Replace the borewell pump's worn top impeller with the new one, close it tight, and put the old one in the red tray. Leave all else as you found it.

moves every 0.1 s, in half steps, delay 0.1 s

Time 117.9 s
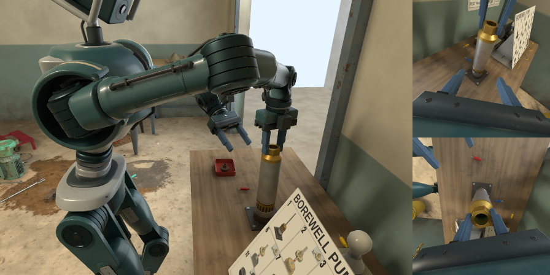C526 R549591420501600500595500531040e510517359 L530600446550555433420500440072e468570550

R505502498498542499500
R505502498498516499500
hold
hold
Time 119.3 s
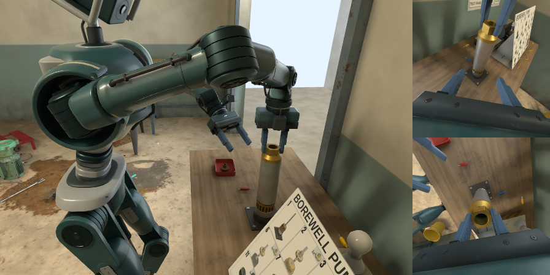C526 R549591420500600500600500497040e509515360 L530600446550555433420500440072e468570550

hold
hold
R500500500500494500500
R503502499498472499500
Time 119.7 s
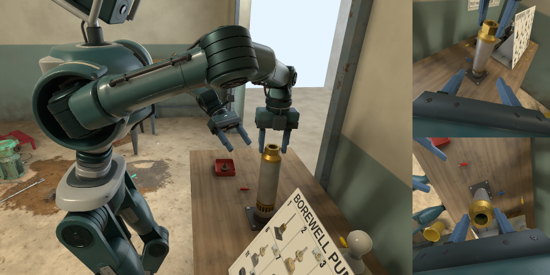C526 R549591420501600500600499499055e509515360 L530600446550555433420500440072e468570550

R503502497498446499500
R503502499500418500500
R500500500500400500500
R500500500500392500500
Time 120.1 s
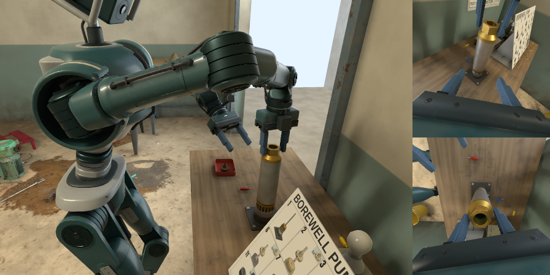C526 R550592420501600500591499541055e509517360 L530600446550555433420500440072e468570550

R500500500500390500500
R500500500499390502500
R500500500497390501500
R500500500500390500500e503512497
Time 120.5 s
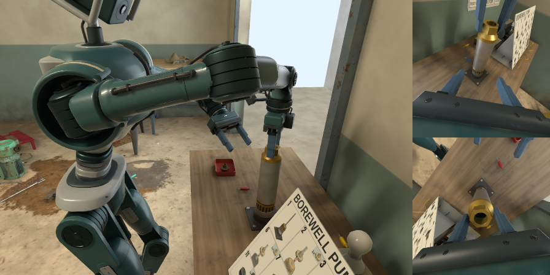C526 R550591420501600499535500594055e510521358 L530600446550555433420500440072e468570550

R500500500500390500500
R500500500500390500500
R500502500499390502500
R500500500499390502500
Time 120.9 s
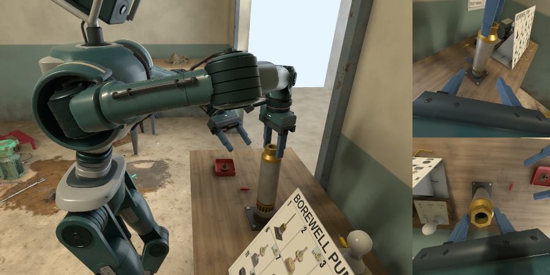C526 R550592420501600499457501590055e511524357 L530600446550555433420500440072e468570550

R502500501500390500500e501506498
R500500500500390500500
R500500500499392502500
R500500500499392502500
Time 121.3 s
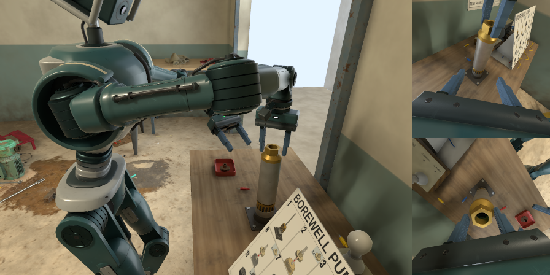C526 R550591420501600499405501533055e511526356 L530600446550555433420500440072e468570550

R500500500500390500500
R500500500500390500500
R500500500499390502500e501506498
R500500500499390502500
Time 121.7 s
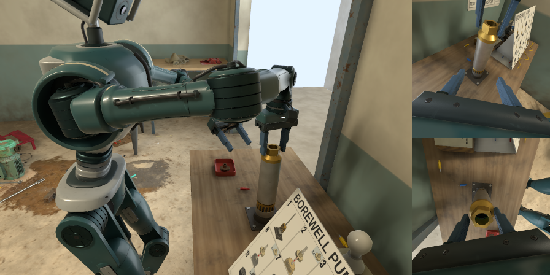C526 R550591420501600499410501456055e512529356 L530600446550555433420500440072e468570550

R500500500500390500500
R500500500500390500500
R500500500499392502500
R500500500499390502500e500502500
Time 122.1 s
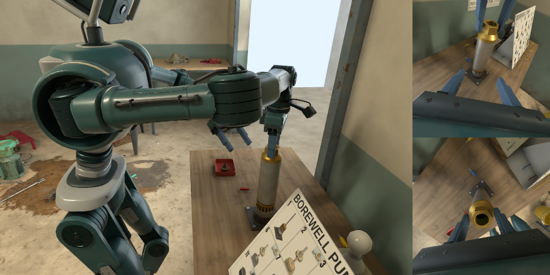C526 R550591420501600499469500405055e512530355 L530600446550555433420500440072e468570550

R500500500500394500500
R500500500500410500500
R500500500500432500500
R500502500500462500500
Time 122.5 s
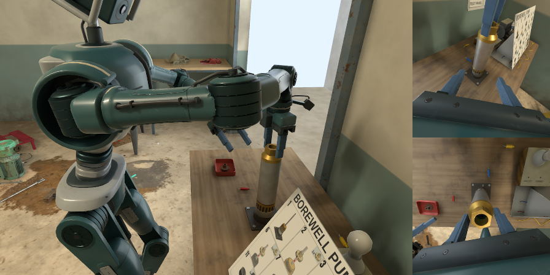C526 R550591420501600500542499409055e512532355 L530600446550555433420500440072e468570550

hold
R500500500500498500500
R500498500500500500460
R500498500500500500460
